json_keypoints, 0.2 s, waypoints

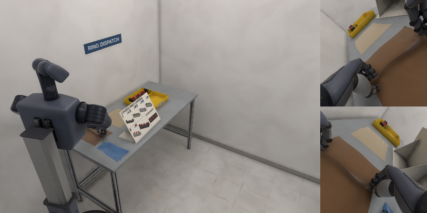R 563 62 31, -2 0 -100, 94 -33 -2, 0, tips 14 41 125, 21 53 126, 3 52 126, -13 47 121, -27 49 109. L 637 256 15, 0 0 -100, -87 49 0, 22, tips 14 -25 125, 21 -62 125, 4 -61 125, -13 -61 122, -27 -63 109. Base. Camera -835 -792 1246, 84 20 -51, 23 -97 0
{"right": {"points": [565.1, 62.0, 150.8, 553.7, 65.4, 31.0, 572.6, 58.8, 30.7], "thumb": [14.0, 41.0, 125.0], "index": [20.9, 53.2, 126.0], "middle": [3.1, 51.9, 125.5], "ring": [-12.5, 47.0, 121.2], "little": [-27.4, 49.0, 109.2]}, "left": {"points": [636.6, 255.5, 135.2, 618.9, 266.2, 15.2, 655.1, 245.8, 15.2], "thumb": [14.3, -25.2, 124.8], "index": [21.3, -62.1, 125.5], "middle": [3.9, -61.4, 125.3], "ring": [-12.6, -61.5, 121.5], "little": [-27.5, -63.1, 109.1]}, "base": [0.0, 0.0, 0.000]}

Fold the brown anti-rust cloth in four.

{"right": {"points": [566.5, 62.3, 149.6, 554.9, 65.6, 29.8, 573.8, 59.0, 29.4], "thumb": [19.2, 78.3, 104.5], "index": [19.2, 31.9, 115.9], "middle": [4.7, 41.3, 119.8], "ring": [-12.5, 46.8, 121.1], "little": [-28.0, 49.1, 109.0]}, "left": {"points": [635.5, 255.3, 129.9, 622.6, 262.9, 9.8, 649.2, 247.9, 9.9], "thumb": [15.3, -32.2, 124.8], "index": [21.3, -57.1, 125.5], "middle": [3.9, -56.4, 125.3], "ring": [-12.6, -56.5, 121.5], "little": [-27.5, -58.2, 109.1]}}
